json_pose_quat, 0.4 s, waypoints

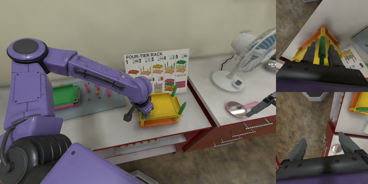R 400 -234 372, 0 0 -100, 56 83 0, 94. L 391 142 172, 16 -5 -99, 32 95 0, 38. Base. Head 27 51. Camera 118 34 691, 56 28 -78, 45 -89 0
{"right": {"position": [0.400, -0.234, 0.372], "rotation": [0.001, -0.295, -0.956, -0.001], "gripper": 0.094}, "left": {"position": [0.391, 0.142, 0.172], "rotation": [0.084, 0.162, 0.983, -0.012], "gripper": 0.038}, "base": [0.000, 0.000, 0.000], "head": [0.465, 0.891]}

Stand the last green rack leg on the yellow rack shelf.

{"right": {"position": [0.401, -0.233, 0.372]}, "left": {"position": [0.394, 0.143, 0.232], "rotation": [0.087, 0.157, 0.984, -0.013]}, "base": [0.000, 0.000, -0.001]}
